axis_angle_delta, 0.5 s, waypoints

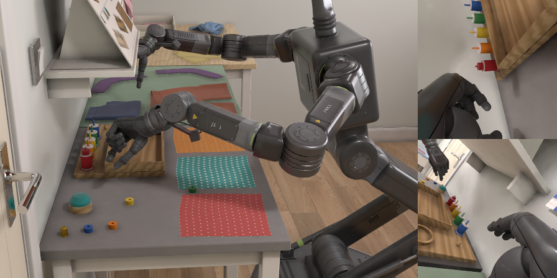R 641 -259 910, 27 50 -82, 39 72 57, 96, tips 15 -12 123, 21 106 124, 4 106 125, -13 107 122, -28 104 102. L 674 317 872, 64 30 -71, -43 90 0, 19, tips 15 -23 124, 15 -71 125, 6 -43 74, -10 -40 66, -21 -39 60. Base. Camera 580 1683 1478, -9 -92 -38, -99 10 0

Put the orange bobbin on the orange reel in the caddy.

right position: 0.0 0.0 0.0; thumb: 0.0 0.0 0.0
left position: -0.7 11.7 -2.0; rotation: -0.02 0.00 1.00 5.6; gripper: 1.9; thumb: 0.0 0.0 0.0; index: 0.0 0.0 0.0; middle: 0.0 0.0 0.0; ring: 0.0 0.0 -0.1; little: 0.0 0.0 0.0
base: 0.0 0.0 0.0
